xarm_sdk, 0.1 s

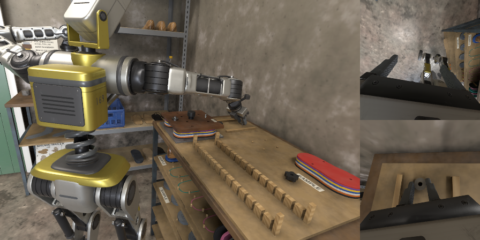R 579 -600 30, 46 -45 -77, -70 -71 0, 30. L 331 269 235, 0 0 -100, 0 -100 0, 110. Base. Camera -613 -384 439, 93 11 -35, 15 -99 7
right.set_servo_cartesian([578.7, -600.1, 30.0, -179.8, -39.9, -44.9])
right.set_gripper_position(231)
left.set_servo_cartesian([330.8, 269.2, 234.7, 179.9, 0.0, 0.0])
left.set_gripper_position(850)
base.move(0.0, 0.0, 0.0)

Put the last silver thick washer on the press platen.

right.set_servo_cartesian([578.7, -600.1, 34.0, -179.8, -40.0, -44.9])
right.set_gripper_position(154)
left.set_servo_cartesian([330.5, 269.1, 235.0, 179.9, 0.0, 0.0])
